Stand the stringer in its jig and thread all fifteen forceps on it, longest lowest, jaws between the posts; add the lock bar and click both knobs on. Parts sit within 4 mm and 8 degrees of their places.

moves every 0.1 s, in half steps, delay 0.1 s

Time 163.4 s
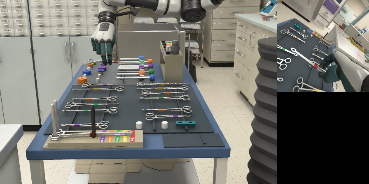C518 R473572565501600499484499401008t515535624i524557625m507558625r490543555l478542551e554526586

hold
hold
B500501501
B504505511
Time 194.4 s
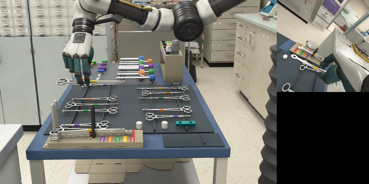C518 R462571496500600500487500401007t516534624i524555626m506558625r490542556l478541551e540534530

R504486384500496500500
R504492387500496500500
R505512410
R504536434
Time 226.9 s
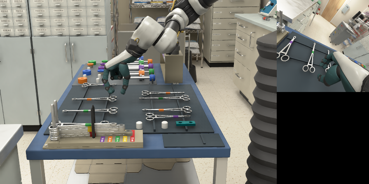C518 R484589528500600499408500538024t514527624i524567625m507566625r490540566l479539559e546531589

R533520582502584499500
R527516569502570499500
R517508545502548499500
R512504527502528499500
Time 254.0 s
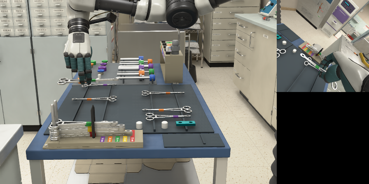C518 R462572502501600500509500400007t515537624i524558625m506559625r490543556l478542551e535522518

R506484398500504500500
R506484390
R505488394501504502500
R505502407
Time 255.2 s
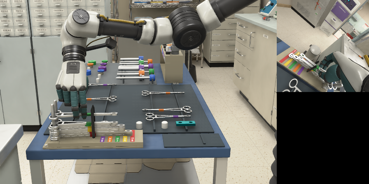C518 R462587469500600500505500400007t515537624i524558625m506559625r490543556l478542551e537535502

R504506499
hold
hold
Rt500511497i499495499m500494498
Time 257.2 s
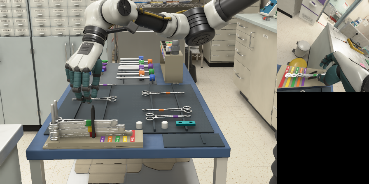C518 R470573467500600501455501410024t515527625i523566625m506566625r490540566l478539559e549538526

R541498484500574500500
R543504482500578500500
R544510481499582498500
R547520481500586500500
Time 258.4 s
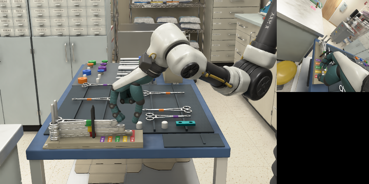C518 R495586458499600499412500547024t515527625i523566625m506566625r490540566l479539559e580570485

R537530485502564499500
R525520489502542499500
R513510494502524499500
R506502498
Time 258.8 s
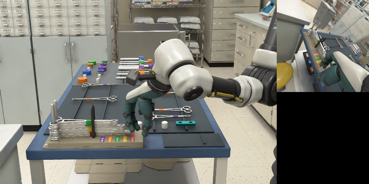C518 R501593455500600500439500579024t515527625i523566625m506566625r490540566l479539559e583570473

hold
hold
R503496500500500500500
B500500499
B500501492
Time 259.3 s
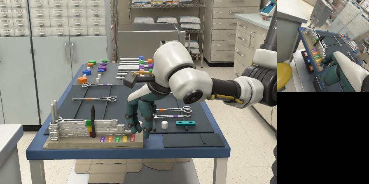C518 R502593455500600500443500582024t515527625i523566625m506566625r490540566l479539559e583569472

B500502479
B499503463
R503496497 B499504450
B499505438
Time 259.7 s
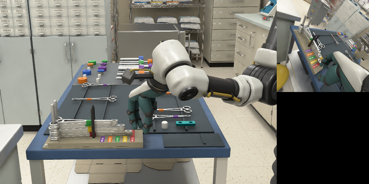C518 R503593464500600500449500586024t515527625i523566625m506566625r490540566l479539559e585569474

B499506430
B499506424
B499506422
B499506425
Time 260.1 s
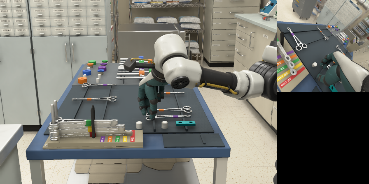C518 R509593489500600500467500594024t515527625i523566625m506566625r490540566l479539559e591569482

B499506430
B499505440
B499504450
B499503465
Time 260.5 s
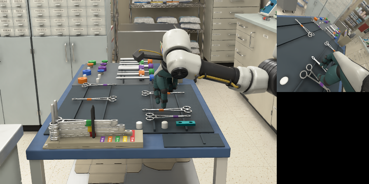C518 R520593511500600500485500599024t515527625i523566625m506566625r490540566l479539559e599569489

B500502481
hold
hold
hold
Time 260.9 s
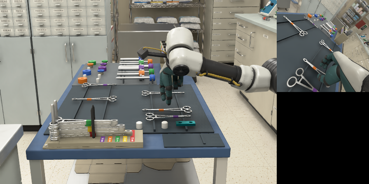C518 R523593516500600500490500600024t515527625i523566625m506566625r490540566l479539559e602569491

hold
hold
hold
hold
hold
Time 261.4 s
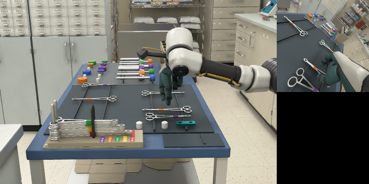C518 R523593516500600500490500600024t515527625i523566625m506566625r490540566l479539559e602569491

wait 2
R503500500
R505506503
R506520508500502500500
R503530510500504500500
R502536509
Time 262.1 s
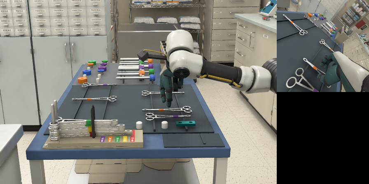C518 R524596517500600500491500600024t515527625i523566625m506566625r490540566l479539559e603570492

R501532504
R503522500
R502512499
hold
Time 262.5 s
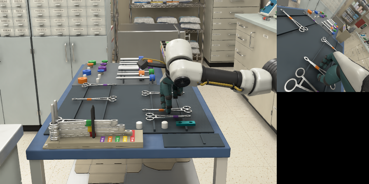C518 R524602518500600500492500600024t515527625i523566625m506566625r490540566l479539559e604570493

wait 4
R500496500
R498496501
hold
hold
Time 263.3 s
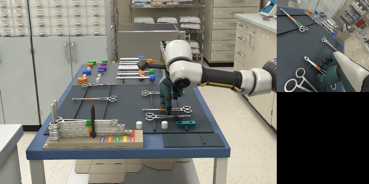C518 R523602519500600500492500600024t515527625i523566625m506566625r490540566l479539559e604570493

hold
R502498499t500506500i500496500m500496500
hold
Ri500496500m500496500
Rt500505500i500496500m500496500
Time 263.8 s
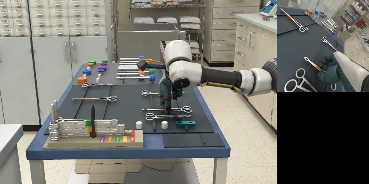C518 R523602519500600500492500600016t515532625i523563625m506563625r490540566l479539559e604570494

Rt500505500i500496500m500496500
Rt500505500i500496500m500496500
Rt500500499i500496500m500498500
Rt500503499i500499500m500499500
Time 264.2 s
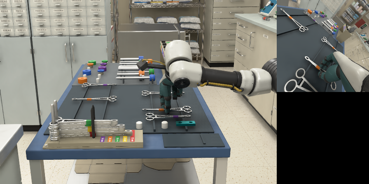C518 R523602519500600500492500600009t515535625i523559625m506560625r490540566l479539559e604570494

Rt501509497i500498499m500497499r500500499l500500499
Rt502516495i499496498m500495497r500500497l500500497
R502496499t502517494i499493497m500493496l501500497
R502492499r500500497
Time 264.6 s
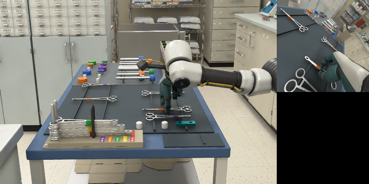C518 R523602519500600500492500600007t515537624i524559625m506560625r490540564l478540557e604570494

R500482500500498500500r500500497l501501498
R500468503500494500500l501501498
R498456510500486500500r500500497l500500498
R494450521500468500500r500500497l500500498
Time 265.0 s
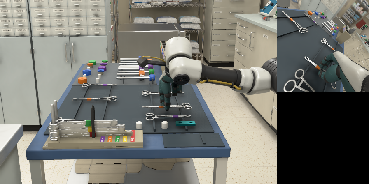C518 R523599519500600500490500599006t515537624i524558625m507559625r490540561l479540555e604570494

R488452536500446500500
R486458551500426500500m499492497r500501498l500501498
R484464561501414502500
R482468565500408503500
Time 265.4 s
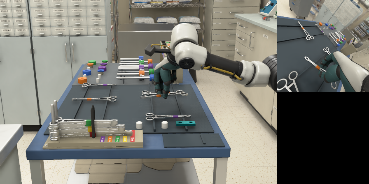C518 R521591527501600500455500590006t515537624i524558625m506559625r490541558l479541552e607570504

R480468564498406501500t501514495r499501499l500501499
R482470557500412500500
R484472553500418500500
R484474550498420501500r500501499
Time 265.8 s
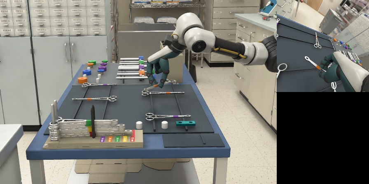C518 R517586539500600501413500550006t515537624i524558625m506559625r490542557l478542551e615562535

R483474551497420500500
R483474551497422500500
R483474551497424500500
R483474548498430501500
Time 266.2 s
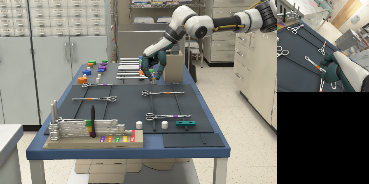C518 R514582548501600500400501501006t515537624i524558625m506559625r490542556l478542551e618534564

R483474545498438501500
R484478543498444501500
R487480540498446501500
R488480539498442501500
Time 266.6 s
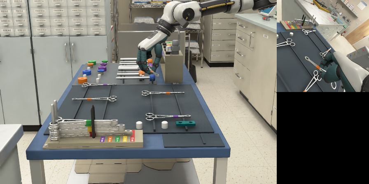C518 R511578557501600500408501462006t515537624i524558625m506559625r490542556l478542551e613516571

R490478537500440500500
R487478537500436500500
R487480537500438500500
R489482533500440500500
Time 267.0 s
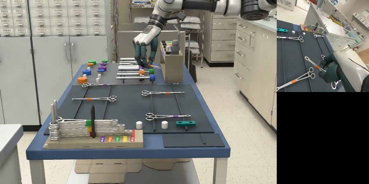C518 R509575565500600499429500430006t515537624i524558625m506559625r490542556l478542551e603524566

R490482532501446502500
R494484524501456502500
R499486514502472499500
R501490504502484499500
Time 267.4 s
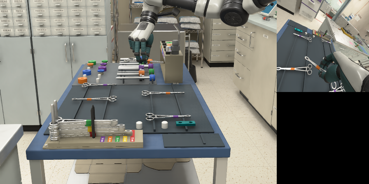C518 R506573570499600499452499412006t515537624i524558625m506559625r490542556l478542551e585526555

hold
hold
hold
R506496498
hold
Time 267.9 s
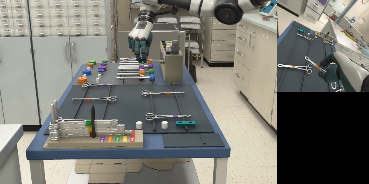C518 R506572571500600499459499409006t515537624i524558625m506559625r490542556l478542551e580524552

hold
hold
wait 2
R507494496
hold
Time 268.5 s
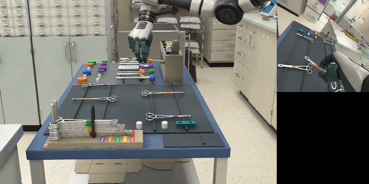C518 R506572571500600500458500409006t515537624i524558625m506559625r490542556l478542551e580524552

hold
hold
R505496496m500491496r500501499
B500499506
B499496518
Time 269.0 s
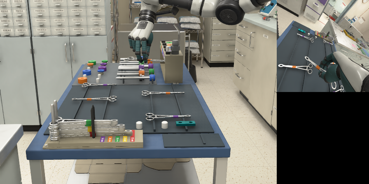C518 R507572571500600500458500409006t515537624i524558625m506559625r490543556l478542551e581524553

B499493534
B499490548
B499488560
B498485570
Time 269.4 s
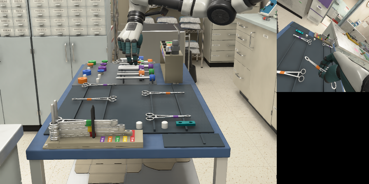C518 R495572560500600499468500405006t515537624i524558625m507559625r490543556l478542551e572524550

B498484575
B498484577
B498485575
B498486570
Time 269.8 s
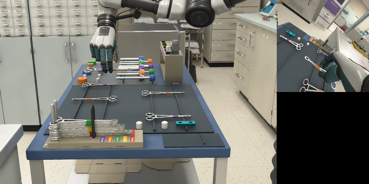C518 R476572536500600499486500401006t515537624i524558625m507559625r490543556l478542551e553524540

B498487563
B499490551
B499492538
B499495523
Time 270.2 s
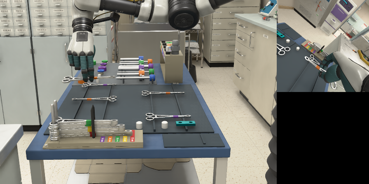C518 R463572510500600500505500400006t515537624i524558625m507559625r490543556l478542551e538524528

hold
hold
hold
hold
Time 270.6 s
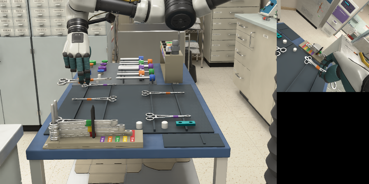C518 R461572504500600500509500400006t515537624i524558625m507559625r490543556l478542551e534524525

hold
hold
hold
hold
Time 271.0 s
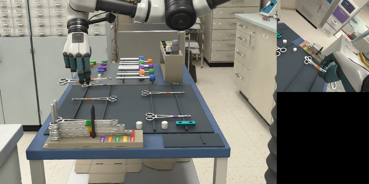C518 R460572504500600500509500400006t515537624i524558625m507559625r490543556l478542551e534524525

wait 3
R505494496
R505494488
R504492465
R506490442
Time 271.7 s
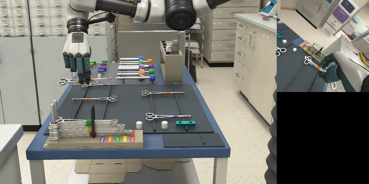C518 R460572504500600500509500400006t515537624i524558625m507559625r490543556l478542551e534524525

R506486417500502500500
R505484401t501513496m499491495
R505484394
R505486394500502500500
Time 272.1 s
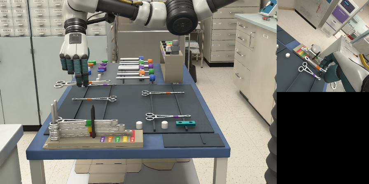C518 R461571491501600500508500400006t515537624i524558625m506559625r490543556l478542551e534528520

R505498407
R506514424
R506540451
R505562475t502515495
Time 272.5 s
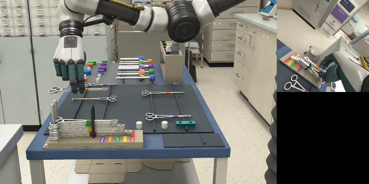C518 R461571473501600500507500400007t515536624i524558625m506558624r490543556l478542551e534531509

R504572492
R504568499500500503500
R504552502
R506534500
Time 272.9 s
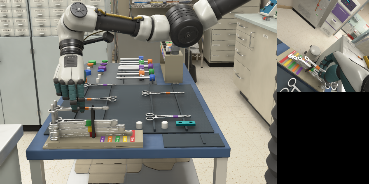C518 R461583469501600500507500400006t516536625i524558625m506558624r490543556l478542551e535534504

R503516500
R504506499
hold
hold
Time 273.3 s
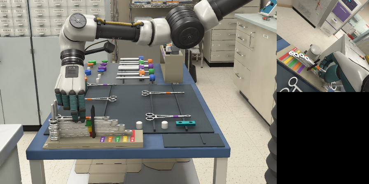C518 R461589469500600500507500400006t516536625i524558625m506558624r490543556l478542551e535534502

Rt501515495m500493497
hold
hold
hold
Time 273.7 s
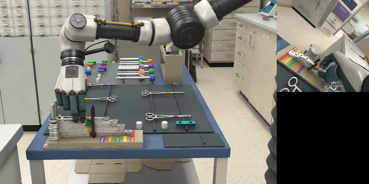C518 R461589469500600500507500400006t516536625i524558625m507558624r490543556l478542551e535535502

Rt500511496i499496499m499495498
Rt500504499i500499500m500498500
R503494500t500499500i500501500m500501500
Rt500497500i500503500m500503500
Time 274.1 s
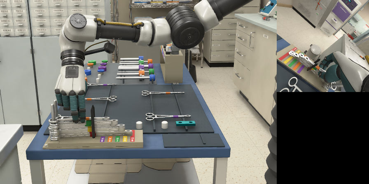C518 R461589469500600500507500400007t516536624i524558625m506559624r490543556l478542551e535535502

R503488500t500495500i500505500m500505499
R506482500t500491499i500508500m500508500r500498504l501498502
R506462500500502500500t500493500i500505500m500504501l500499503
R504444505500504500500t500496500m500502501r500498507l501498506
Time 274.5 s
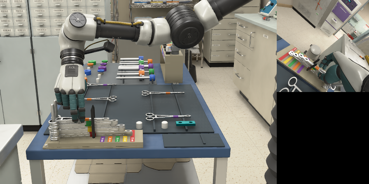C518 R461588469500600500507500400018t515531624i524563625m507564624r490543556l478541551e535534503

R503432516500516500500r500500504
R503436529500532500500r500500503l500500503
R504460549500554500500t500501500r500500502l500500502
R505482561500570500500r500500502l500500502
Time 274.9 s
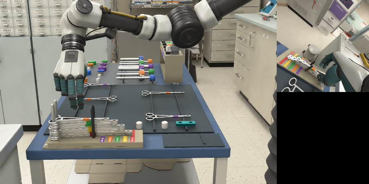C518 R461578472500600500497500400024t515527624i524566625m507566625r490541563l479540557e537535511

R505504571500580500500r500500502
R504510573500584500500r500500502
R504514570500584500500
R504514567498582501500r500499501
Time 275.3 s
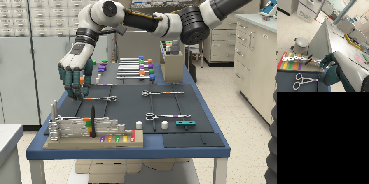C518 R461577483500600500458500409024t515527624i524566625m507566625r490541565l478540559e546537533

R505514564498580501500
R503514566498576501500
R501514567500578500500
R501516570500582500500
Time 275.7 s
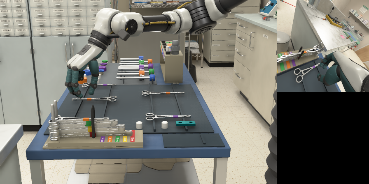C518 R461580495499600500419500442023t515527624i524566625m507566625r490540566l479540559e553532548

R503516571500586500500
R502516574500590500500
R504516576500590500500
R502518577500592500500
